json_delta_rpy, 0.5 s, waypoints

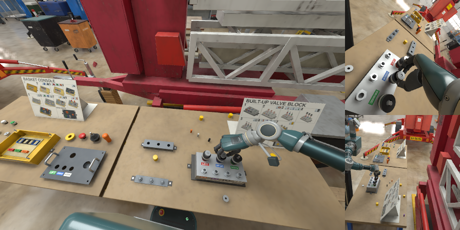R 394 -191 148, -2 1 -100, -9 100 1, 25, tips 14 26 125, 25 67 126, 5 66 125, -10 41 58, -21 41 52. Base. Camera 129 9 699, 64 13 -76, 19 -98 0

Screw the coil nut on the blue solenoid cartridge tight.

{"arm": {"position": {"x": -0.6, "y": 1.5, "z": -0.6}, "rotation": {"roll": -0.1, "pitch": 0.0, "yaw": 61.7}, "grip": 0.32, "thumb": {"thumb_x": 0.8, "thumb_y": -3.1, "thumb_z": 0.0}, "index": {"index_x": -0.8, "index_y": 2.1, "index_z": -1.0}, "middle": {"middle_x": 1.0, "middle_y": 3.1, "middle_z": 0.0}, "ring": {"ring_x": 0.1, "ring_y": -0.9, "ring_z": 3.6}, "little": {"little_x": -0.2, "little_y": -1.1, "little_z": 5.2}}, "base": {"forward": 0.1, "left": 0.1, "turn_left": 0.0}}
